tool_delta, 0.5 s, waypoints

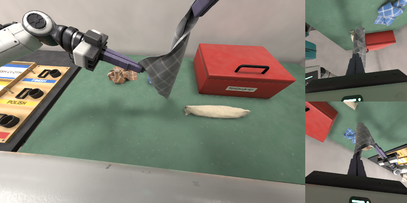R 103 68 295, -31 76 57, -88 0 -47, 2. L -49 228 304, 91 42 -6, 6 0 100, 2. Base. Head 6 54. Camera 1270, 0 81 58, 100 0 0

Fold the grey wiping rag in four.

R513502502477498473498 L493497465502509501498 B500500500
